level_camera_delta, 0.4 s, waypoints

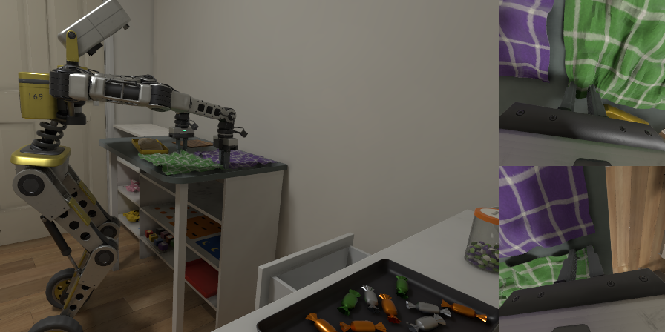R -82 328 1379, 1 100 0, 65 0 -76, 20. L -299 328 1583, 1 100 0, -76 0 -64, 20. Base. Camera 1142, 2 23 97, 100 -7 0

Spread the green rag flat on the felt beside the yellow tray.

R506502492500500500516 L508502506500500500516 B500500500
